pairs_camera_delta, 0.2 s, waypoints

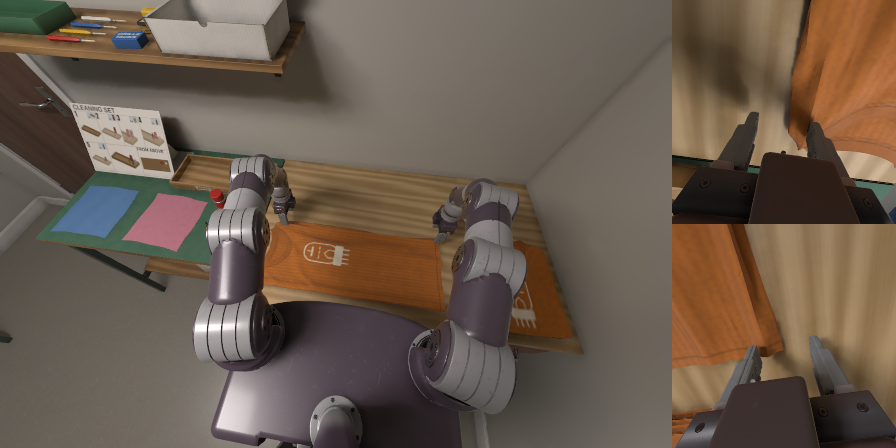R 403 36 974, 0 54 84, 15 -83 53, 60. L -203 -36 1021, 0 53 85, -16 84 -53, 60. Base. Camera 1687, 0 -53 -85

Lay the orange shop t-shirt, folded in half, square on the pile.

R: position x=+0 y=-15 z=-21 rotation rx=+0.4 ry=+0.0 rz=+0.0 grip=+10 | L: position x=+0 y=-16 z=-21 rotation rx=+0.1 ry=+0.0 rz=+0.0 grip=+10 | base forward=+0 left=+0 turn_left=+0.0
